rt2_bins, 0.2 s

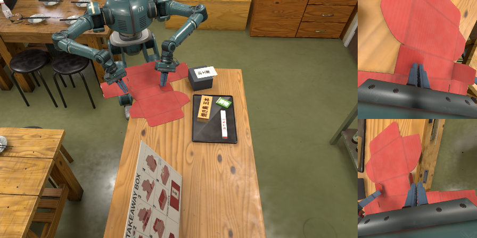R 600 -145 904, 38 35 -86, 7 -93 -35, 4. L 583 67 875, 44 -31 -84, 7 -92 38, 3. Base. Camera 1709 -183 1940, -61 19 -77, 30 96 0

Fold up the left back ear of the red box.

0 126 154 125 131 128 127 238 128 128 128 128 128 128 240 128 128 128
